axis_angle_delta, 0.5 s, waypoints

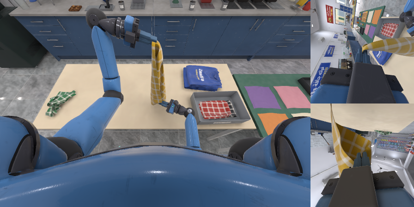R 471 -38 170, 48 85 -21, -87 42 -27, 6. L 547 7 593, -4 -95 -31, -4 31 -95, 3. Base. Head 0 62. Camera 95 0 863, 47 0 -88, 0 -100 0

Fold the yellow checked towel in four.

right position: -0.2 -2.6 1.9; rotation: -0.86 0.36 0.37 11.0; gripper: 0.0
left position: 0.5 2.6 -0.2; rotation: 0.01 -0.01 1.00 18.1; gripper: 0.4
base: 0.0 0.0 0.0
